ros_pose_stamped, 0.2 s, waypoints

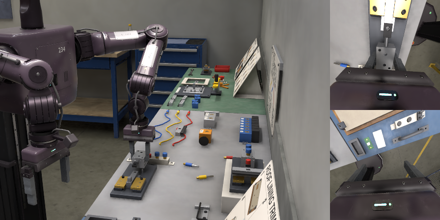R 384 -342 211, 0 0 -100, 0 -100 0, 110. L 347 181 68, 0 0 -100, -97 -25 0, 46. Base. Camera 1018 -998 694, -41 86 -31, 90 43 -1
right_pose: {position: {x: 0.3841, y: -0.3420, z: 0.2108}, orientation: {x: -1.000, y: 0.000, z: 0.001, w: 0.001}}
right_gripper: {position: 0.1100}
left_pose: {position: {x: 0.3467, y: 0.1806, z: 0.0681}, orientation: {x: -0.789, y: 0.614, z: 0.001, w: 0.002}}
left_gripper: {position: 0.0459}
base: {forward: 0.0000, left: 0.0000, turn_left: 0.000}

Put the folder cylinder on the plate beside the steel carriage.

right_pose: {position: {x: 0.3842, y: -0.3423, z: 0.2107}, orientation: {x: -1.000, y: 0.000, z: 0.001, w: 0.000}}
left_pose: {position: {x: 0.3470, y: 0.1795, z: 0.0686}, orientation: {x: -0.789, y: 0.614, z: 0.001, w: 0.002}}
left_gripper: {position: 0.0358}
base: {forward: 0.0000, left: 0.0001, turn_left: 0.000}
